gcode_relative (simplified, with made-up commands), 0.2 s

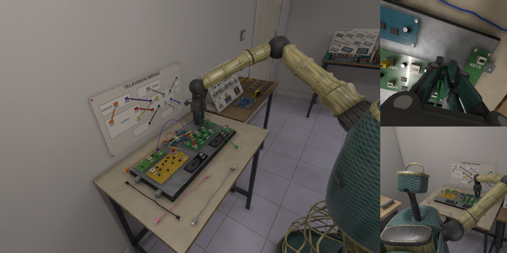R 769 -434 78, -1 -1 -100, -43 -90 1, 13. Base. Camera 584 549 718, 20 -81 -55, -98 -20 -7

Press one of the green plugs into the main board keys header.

G91 G1 X0.3 Y-0.6 Z-4.6 A0.8 B-0.6 C0.1 S3.6
